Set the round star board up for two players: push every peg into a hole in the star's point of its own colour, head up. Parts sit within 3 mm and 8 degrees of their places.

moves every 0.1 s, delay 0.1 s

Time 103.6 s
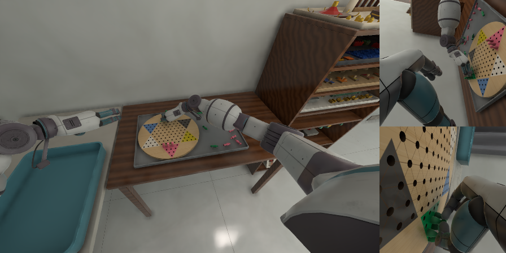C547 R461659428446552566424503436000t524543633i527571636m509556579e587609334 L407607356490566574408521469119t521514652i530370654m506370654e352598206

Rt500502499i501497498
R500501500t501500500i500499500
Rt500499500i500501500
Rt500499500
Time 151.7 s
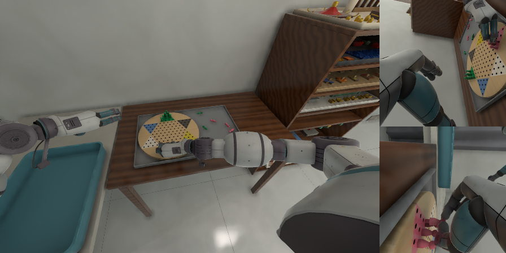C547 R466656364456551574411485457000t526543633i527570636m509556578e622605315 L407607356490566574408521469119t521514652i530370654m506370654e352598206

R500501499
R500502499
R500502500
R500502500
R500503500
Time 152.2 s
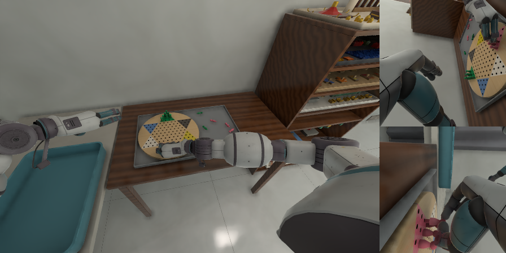C547 R466656364456551574411485457000t526543633i527570636m509556578e622606315 L407608356490566574408521469119t521514652i530370654m506370654e352598206

hold
hold
hold
R500501500
R500503500
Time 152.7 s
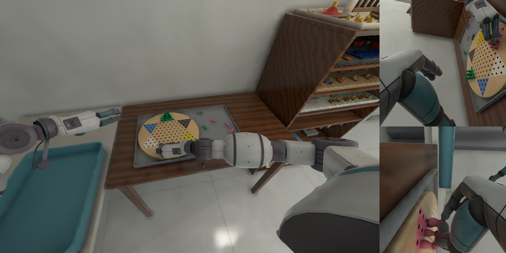C547 R466657364456551574411485457000t526543633i527570636m509556578e621606314 L407607356490566574408521469119t521514652i530370654m506370654e352598206

R500505499
R501506499
R501504500
hold
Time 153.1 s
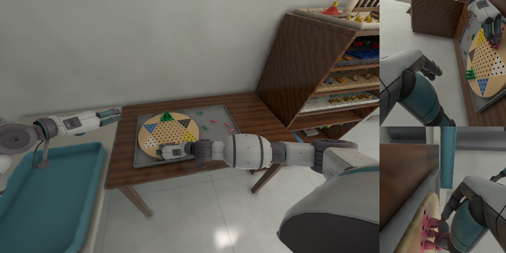C547 R467659363456551574411485457000t525543633i527570636m509556578e621607314 L407608356490566574408521469119t521514652i530370654m506370654e352598206

hold
hold
Rt500503499i500498499
R500501500t500500501i500499500
Rt500499500i500501500
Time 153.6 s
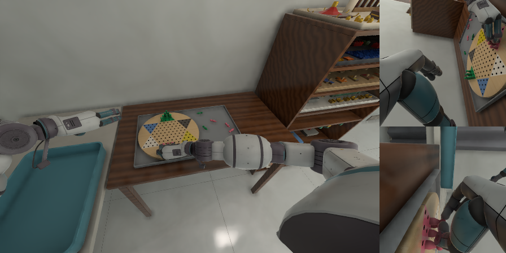C547 R467659364456551574411485457000t525543633i527570636m509556578e621607313 L407607356490566574408521469119t521514652i530370654m506370654e352598206

Rt500499500
Rt501498500i500502500
hold
Rt500495500i499505500m500500502
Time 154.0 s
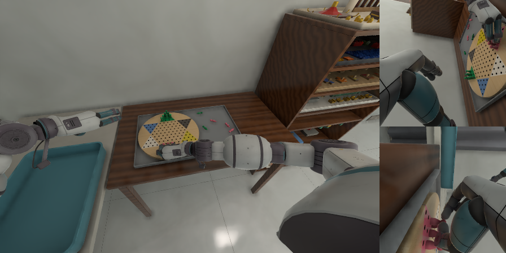C547 R467659364456551574411485457002t526541634i527572636m509556578e621607313 L407608356490566574408521469119t521514652i530370654m506370654e352598206

Rt499495499i499507499m500499507
Rm500498509
Rt499499500m500498509
Rm500500507
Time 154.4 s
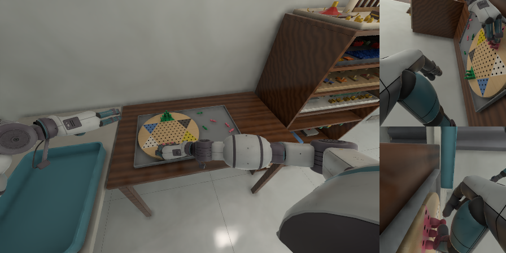C547 R467659364456551574411485457009t525537633i526578635m509555585e621607313 L407607356490566574408521469119t521514652i530370654m506370654e352598206

Rm500500505
hold
R500499500
hold
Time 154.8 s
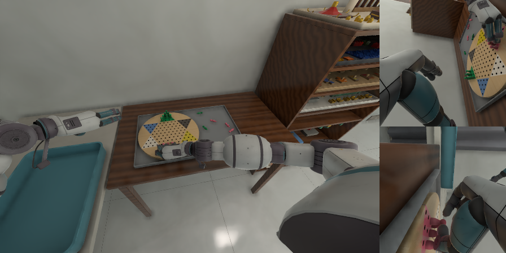C547 R466659364456551574411485457009t525537634i526579635m509554592e621607313 L407607356490566574408521469119t521514652i530370654m506370654e352598206

R500499500
R502495499
R505488496500501500500e506492502
R512484502498511499500
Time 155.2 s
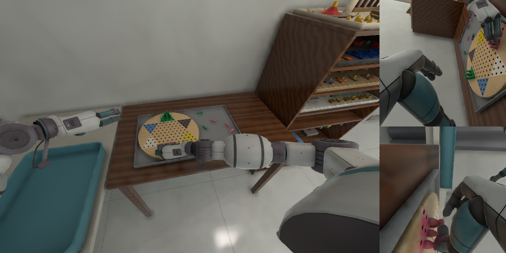C547 R467657363456551574411485457009t525537634i526579635m509554592e622607313 L407608356490566574408521469119t521514652i530370654m506370654e352598205

R522484515493525497500
R532488528491535497500
R537493536490538498500e491523484
R540499540490538499500e487522490
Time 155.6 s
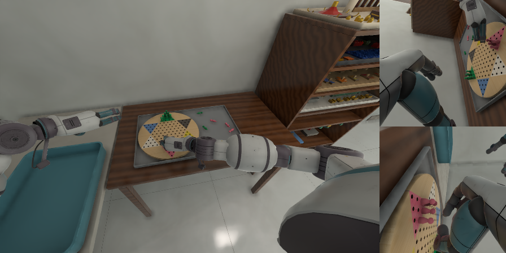C547 R479652371487560579401486494009t525537634i526579635m509554592e623611309 L407607356490566574407521469119t521514652i530370654m506370654e352598206

R541499542491538500500e482521494
R542501542491538500500e478522497
R543499543491538502500e474520500
R543501541491539503500e471520503
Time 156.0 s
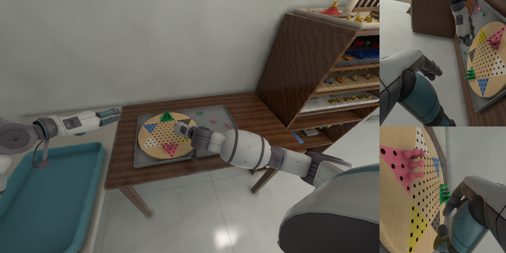C547 R499652389526571565413488548009t525537634i526579635m509554592e617618306 L407607356490566574408521469119t521514652i530370654m506370654e352598206

R544500541492540504500e468518506
R545500542492540504500e466515508
R547500542493541505500e465512511
R546501541494542507500e463510514
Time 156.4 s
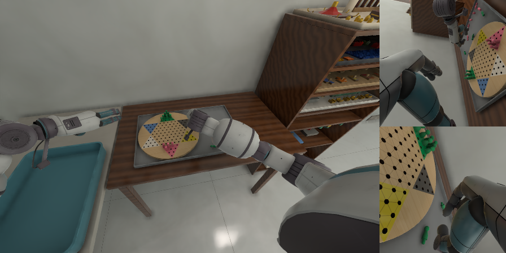C547 R519653405549581532455492589009t525537634i526579635m509554592e605626308 L406607356490566574408521469119t521514652i530370654m506370654e352598206

R544502539495542507500e462507516
R538504534496541508500
R531509528497540508500
R521515518498532506500
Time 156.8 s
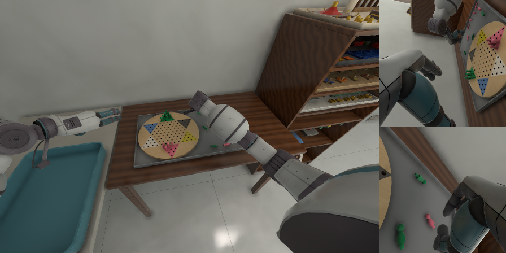C547 R537655419546589495515498599009t525537634i526579635m509554592e590628314 L407607356490566574408521468119t521514652i530370654m506370654e352598206

R510519509499519503500
R503516502500508500500
R500508500
R500502500
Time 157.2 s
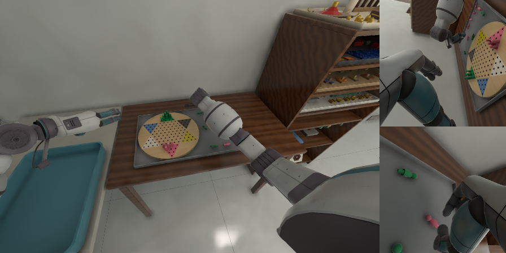C547 R541661422539591483539501592009t525537634i526579635m509554592e579630317 L407608356490566574408521469119t521514652i530370654m506370654e352598205

hold
hold
hold
R495509505
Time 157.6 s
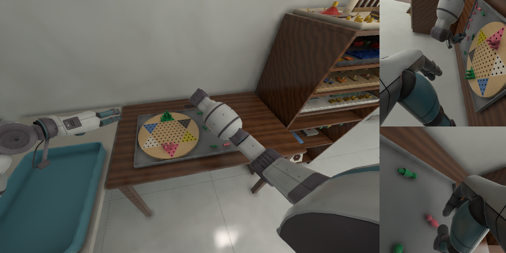C547 R541661422539590483539500592009t525537634i526579635m509554592e579630317 L407607356490566574408521469119t521514652i530370654m506370654e352598206

R491517508501499501500
R493519506
R498515502
R500511500
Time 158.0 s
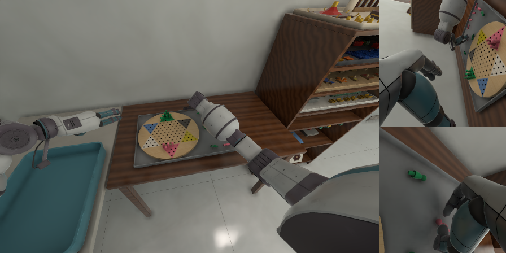C547 R539668424539591484539500592009t525537634i526579635m509554592e576631317 L407608356490566574408521469119t521514652i530370654m506370654e352598205

R500507500
R500504500
R500503500
hold
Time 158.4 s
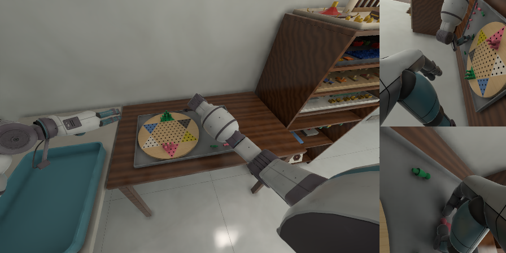C547 R539670425539591484538500592009t525537634i526579635m509554592e576632316 L407607356490566574408521469119t521514652i530370654m506370654e352598206

hold
Rt499503500i500497501
R500503499t500505500i501496501
hold
Rt500504500i500495500
Ri500495501
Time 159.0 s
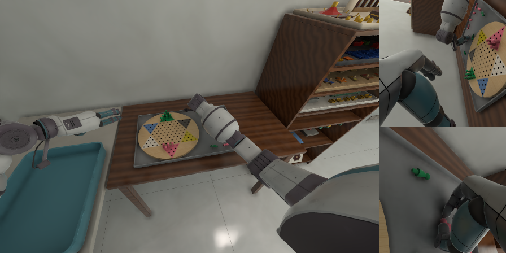C547 R539670425539591485538499592005t524540633i527577635m509554592e576632316 L407608356490566574408521469119t521514652i530370654m506370654e352598206

Rt500503500
Rt500499499i500501500
Rt501502498i501497498m500500499
Rt501506496i501494496m500500496
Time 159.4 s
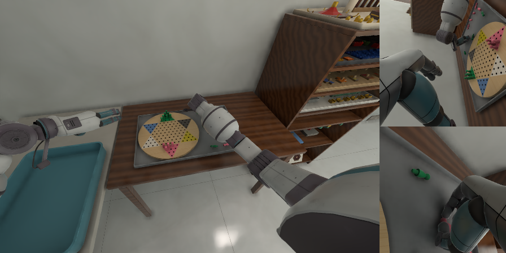C547 R539670425538591485538499592000t524543634i527573635m509554592e576632316 L407608356490566574408521469119t521514652i530370654m506370654e352598206

Rt501509495i501491496
R500496499t501508496i501493497m500500496e502497503
R500486500t501508497i501492498m500500496e503495506
R498468499501500500500t501507498i501494498m500500496e505493506
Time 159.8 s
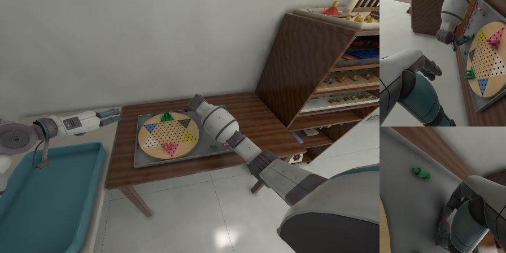C547 R539670424538591484538500592000t524544632i527572633m509554589e576632316 L407607356490566574408521469119t521514652i530370654m506370654e352598206

R494451495504498501500t501503499i501497499m500500496e508493505
R486447485511495506500m500500496e517501492
R475460471520491513500t501504498i501496498m500500496
R465477459524487520500t501506497i501494497m500500496
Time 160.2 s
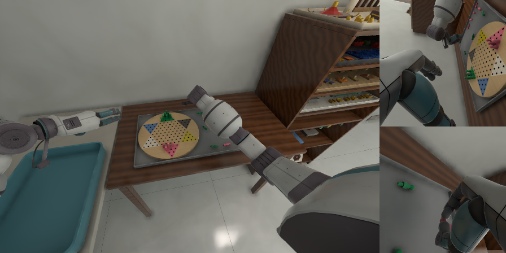C547 R536652422536593494535493593000t524544632i528572635m509554583e581630316 L407608356490566574408521469119t521514652i530370654m506370654e352598205

R459490453523485525500t501507497m500501497
R457498452519484530500t501508496i501493496e533526435
R457502453514483534500i501492496m500502499e532521434
R457503455509481536500t501509496i501491496e529515437
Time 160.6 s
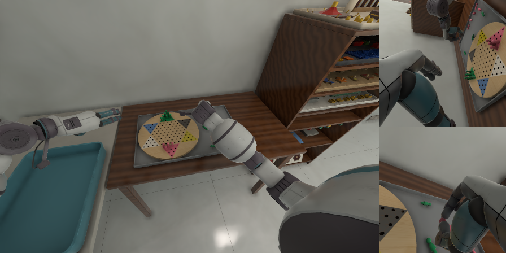C547 R517646405500596529522471593000t525544632i528571634m509555579e594641293 L407607356490566574407522469119t521514652i530370654m506370654e352598206

R457503455503480538500e527508444
R458502456497479539500e529499458
R459503458492478539500e534489478
R465504465488479535500
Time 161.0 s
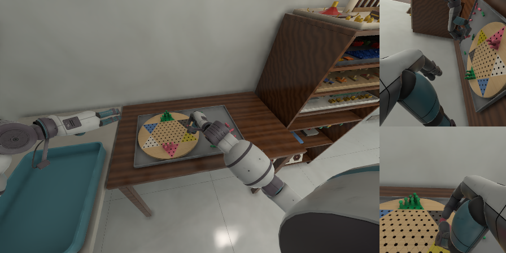C547 R496646386444579526509474596000t524544633i527571635m509556578e605645271 L407607356490566574407521469119t521514652i530370654m506370654e352598206

R476505476485481529500
R484504484485483523500
R491507491488487517500
R497510496492492510500
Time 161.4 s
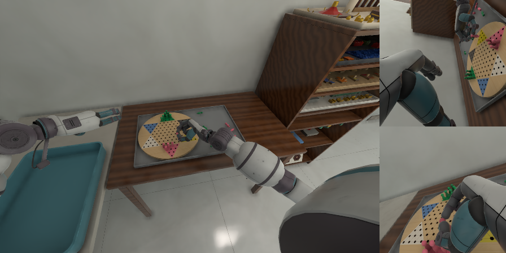C547 R483646374415553497491491599000t524544633i527571635m509556578e620634277 L407607356490566574408521469119t521514652i530370654m506370654e352598206

R501509499495496505500
R501505500t501509496
Rt501506498i501494497
Rt501504499i501496498
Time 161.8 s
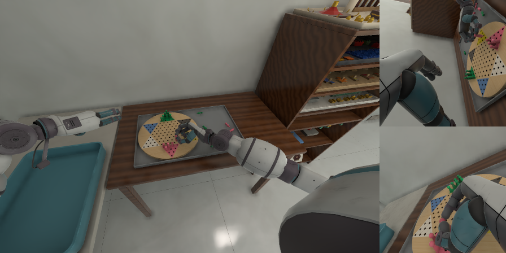C547 R481649371410540484482499598000t524544633i527571635m509556578e626625285 L407607356490566574408521469119t521514652i530370654m506370654e352598205

hold
hold
R500510500504500500500
R500519500508500500500
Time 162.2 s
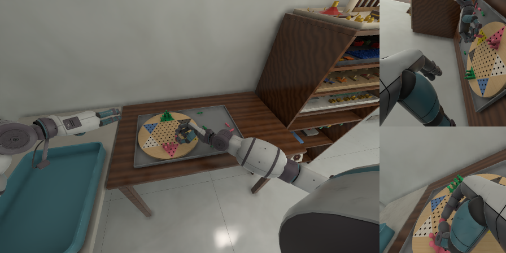C547 R481649371410540483482499598000t525544633i527571635m509556578e626625285 L407607356490566574408521469119t521514652i530370654m506370654e352598205

R500521499506500500500
R501516500t501505498i501495497
R501511500t501506497i501494496
R500506500t500504498i500496498
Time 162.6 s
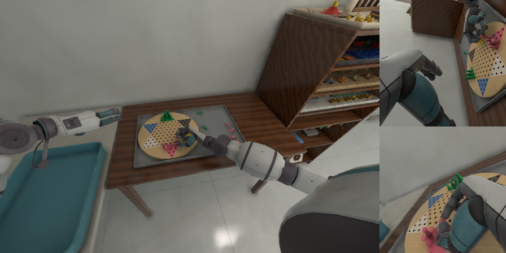C547 R481656371410542486481492598000t525544633i527571635m509556578e626625285 L407607356490566574408521469119t521514652i530370654m506370654e352598205

hold
hold
hold
hold
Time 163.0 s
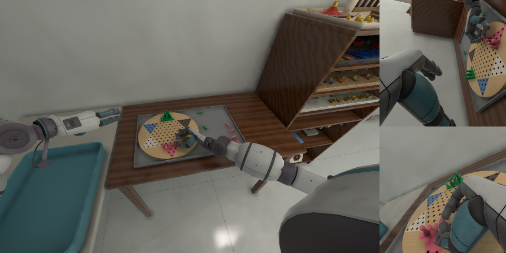C547 R481658371410542487481492598000t524544633i527571635m509556578e626625286 L407607356490566574408521469119t521514652i530370654m506370654e352598206

R500500501
R500501501
R500502500
R501503500
R501503500
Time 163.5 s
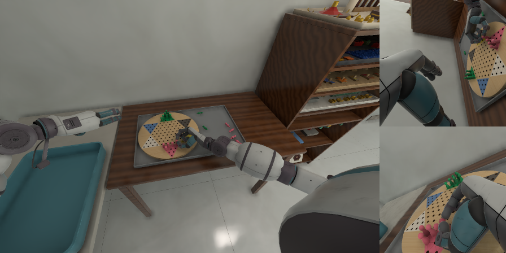C547 R481658371410542486481492598000t524544633i527571635m509556578e626625286 L407607356490566574408521469119t521514652i530370654m506370654e352598205

hold
hold
hold
R499501500
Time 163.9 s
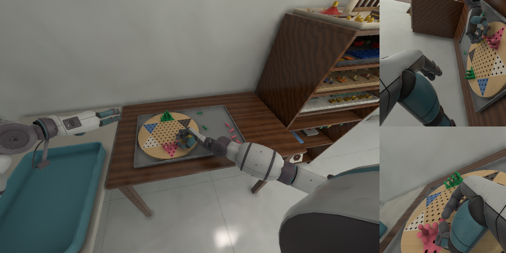C547 R482659371410542487481492598000t524544633i527571635m509556578e626624286 L407607356490566574408521469119t521514652i530370654m506370654e352598205

R500503500
R500505500
R500505500
R500504499
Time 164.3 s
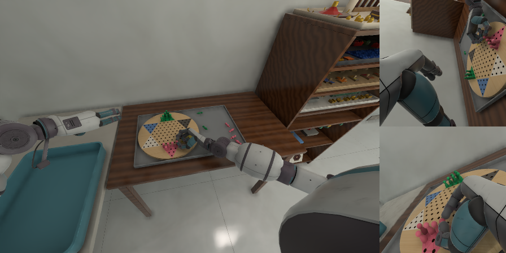C547 R481661371410542486481492598000t524544633i527571635m509556578e626624286 L407607356490566574408521469119t521514652i530370654m506370654e352598206

hold
R500500500
hold
hold
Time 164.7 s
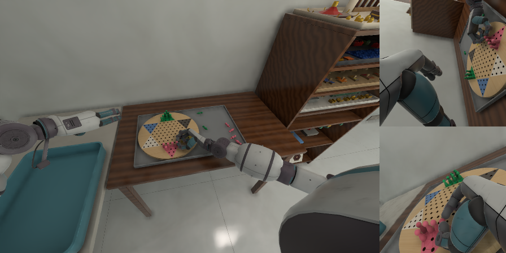C547 R482661371410542487481492598000t524544633i527571635m509556578e626624287 L407607356490566574408521469119t521514652i530370654m506370654e352598206

Rt500502499i500498499
R500501500t499500500i500499500
Rt500499500i500501500
Rt500499500
Rt501498500i500502500
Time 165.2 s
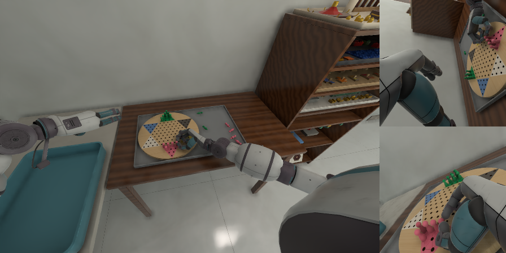C547 R482661371410542486481492598000t524544633i527571635m509556578e626624287 L407607356490566574408521469119t521514652i530370654m506370654e352598206

Rt500496500i499505500m500499506
Rt500495500i499507500m500499507
Rm500500507
Rm500500507
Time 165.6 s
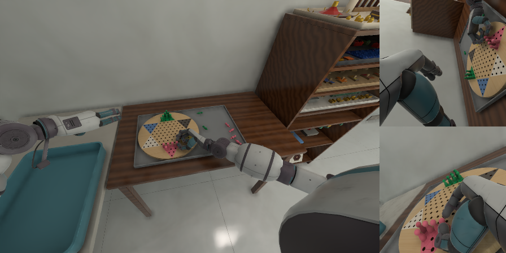C547 R482661371410542487481492598005t524540633i526576635m509555583e626624287 L407607356490566574408521469119t521514652i530370654m506370654e352598206

Rm500499506
Rm500499506
R500499500
hold
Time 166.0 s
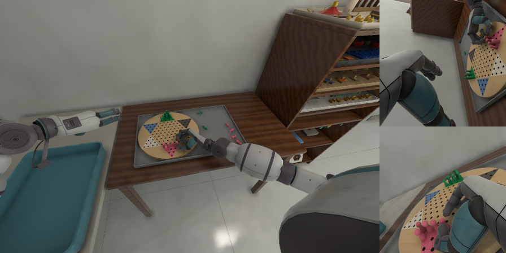C547 R482661371410542487481492598009t524538633i526579635m509555590e626624287 L407607356490566574408521469119t521514652i530370654m506370654e352598205

R500498500
R502495500
R507488501
R512484500502502496500e505504484
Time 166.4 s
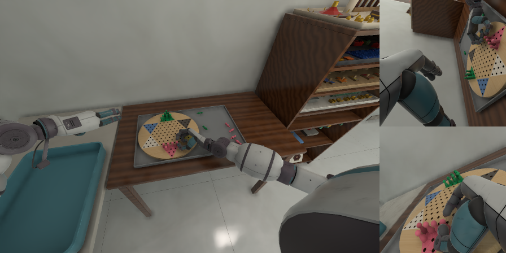C547 R482660371410542487482492598009t524538633i526579635m509554593e626624286 L407607356490566574408521469119t521514652i530370654m506370654e352598205

R517484499505505489500e495522462
R521486498506508483500e488530453
R532489498506510476500e491523459
R545494497506512468500e499511471
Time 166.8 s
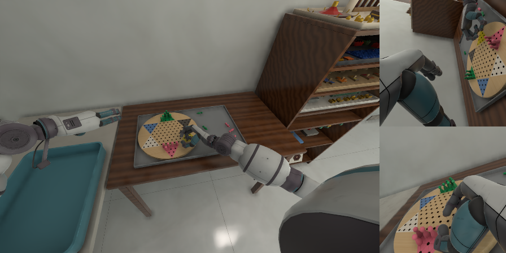C547 R489654371416554495486489598009t524538633i526579635m509554593e625631274 L407607356490566574407521469119t521514652i530370654m506370654e352598206

R554497497503511464500
R556497498499509464500
R555498499495507467500
R554499499491505469500
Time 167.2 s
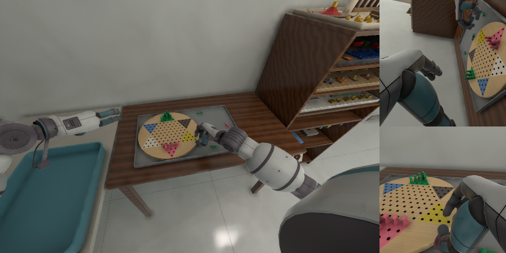C547 R508654371446584508495488599009t524538633i526579635m509554593e629630269 L407607356490566574408522469119t521514652i530370654m506370654e352598206

R553502499485502471500
R551506499480500473500
R538512500483500480500
R519517501489500489500
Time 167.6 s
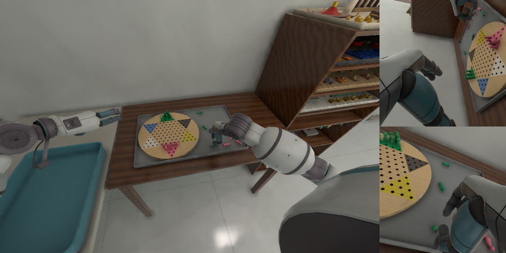C547 R536656369489599491500509600009t524538633i526579635m509554593e637616283 L407607356490566574408521469119t521514652i530370654m506370654e352598206

R505515499495499495500
hold
hold
hold
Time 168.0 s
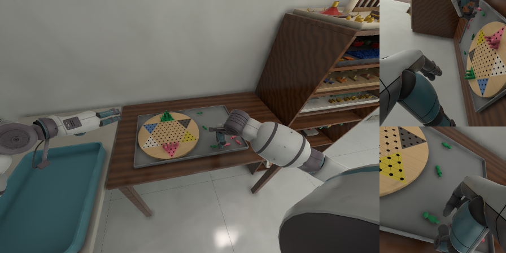C547 R541661368499598482501518598009t524538633i526579635m509554593e636614286 L407607356490566574408521469119t521514652i530370654m506370654e352598206

R493510504499501499500
R487518507
R489520505
R496515502
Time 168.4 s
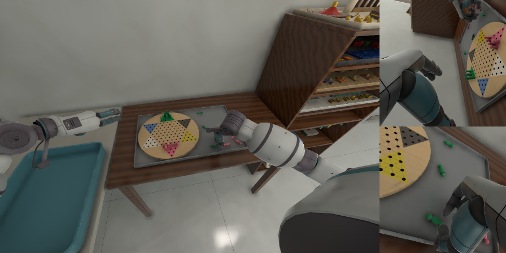C547 R538664370500598481502519598009t524538633i526579635m509554593e632618288 L407607356490566574408521469119t521514652i530370654m506370654e352598206

R500511499
R500507499e501499500
R500505500e501499501
hold
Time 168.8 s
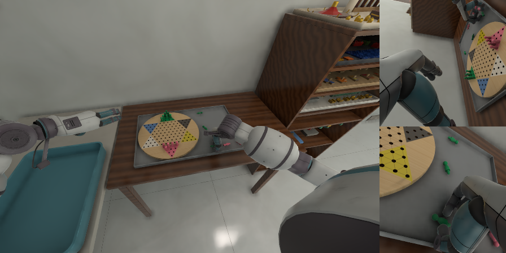C547 R537670370500598481502519598009t524538633i526579635m509554593e631619287 L407607356490566574408521469119t521514652i530370654m506370654e352598206

hold
Ri500501501
R500501499
hold
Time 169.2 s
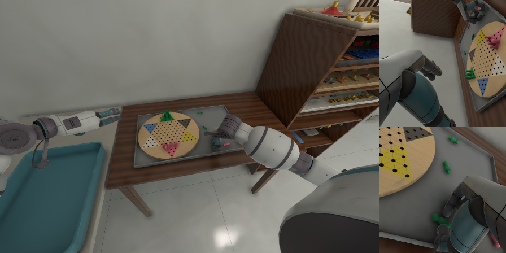C547 R537670370500598481502519598009t524538633i526579635m509554593e631619287 L407607356490566574408521469119t521514652i530370654m506370654e352598206

Rt500502500i500499501
Rt500505500i500496501
R499501499
Ri501495500
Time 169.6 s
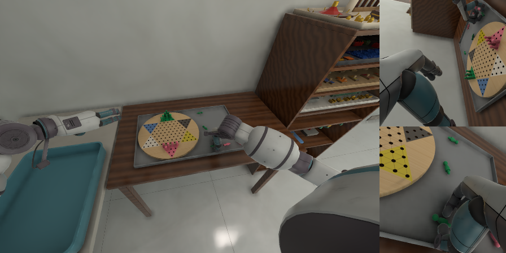C547 R537670370500598481502519598005t524541633i526577635m509554593e631619287 L407607356490566574408521469119t521514652i530370654m506370654e352598206

Rt500502500i501495500
R500501500t500502500i501495500
Rt500498500i499500500
Rt500502498i500498498m500500498
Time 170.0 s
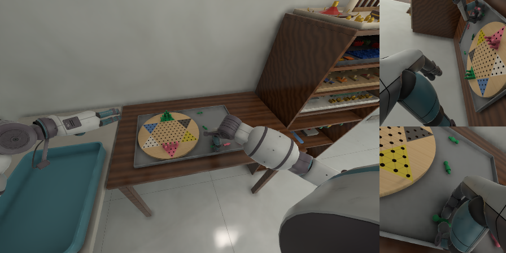C547 R537670370500598481502519598000t524543634i527572636m509554593e631619287 L407607356490566574408521469119t521514652i530370654m506370654e352598206

Rt501507496i501494496m500499496
Rt501510495i501492495
Rt501509496m500500496
Rt501510496i502491496m500500496
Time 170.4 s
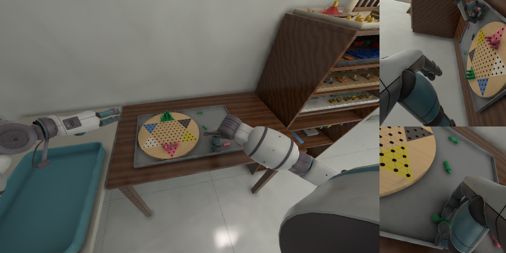C547 R537670370500598481502519598000t524543632i527572635m509554589e631619287 L407607356490566574408521469119t521514652i530370654m506370654e352598205

R500499500m500500496
R500490501500498500500m500500496
R500482503501494500500m500500496
R499481506503480500500
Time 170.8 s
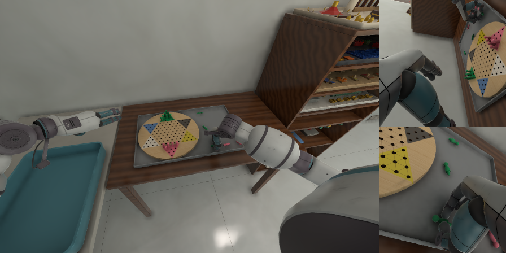C547 R537667370500598481500519598000t524543633i528572635m509554584e631619287 L407607356490566574408521469119t521514652i530370654m506370654e352598205

R498487510504466501500i501490495m500500496
R498493513504458502500
R497497514504457504500
R497499514504458505500t502509496m500502499
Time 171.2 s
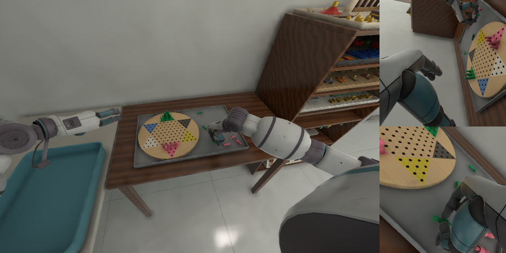C547 R536663375508599489452514587000t524543633i527572635m509554580e639607292 L407607356490566574408521469119t521514652i530370654m506370654e352598206

R497500514504460505500e510467517
R497500513503463506500e503474518
R497500512502465506500
R497505510501466506500
